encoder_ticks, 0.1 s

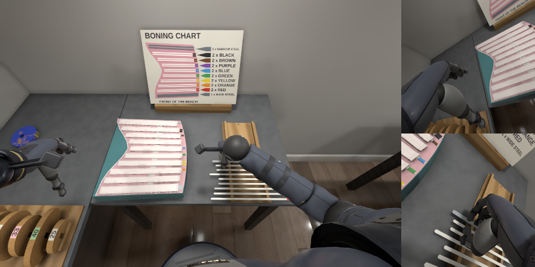R joints 11 29 -37 112 9 -86 55, 443 -173 812, -18 4 -98, 96 -22 -19, 3, tips 17 34 107, 18 60 108, 7 43 74, -10 40 66, -22 40 59. L joints 8 37 1 144 35 -107 30, 401 269 1033, 0 0 -100, -100 0 0, 96, tips 15 12 123, 21 -106 124, 4 -106 125, -13 -107 122, -28 -104 102. Torso joints 766. Base. Head -13 53. Camera 123 -16 1468, 58 -13 -80, -22 -98 0
2176,2382,1625,3320,2151,1072,2671,3,17,34,107,18,60,108,7,43,74,-10,40,66,-22,40,59,2144,2473,2060,3685,2442,833,2392,96,15,12,123,21,-106,124,4,-106,125,-13,-107,122,-28,-104,102,766,0,0,2048,1905,2655

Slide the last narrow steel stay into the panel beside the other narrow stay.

2130,2459,1675,3328,2187,1146,2653,3,17,34,107,18,60,108,6,43,75,-10,40,66,-22,40,59,2144,2474,2060,3684,2441,833,2392,96,15,12,123,21,-106,124,4,-106,125,-13,-107,122,-28,-104,102,766,0,0,2048,1907,2655
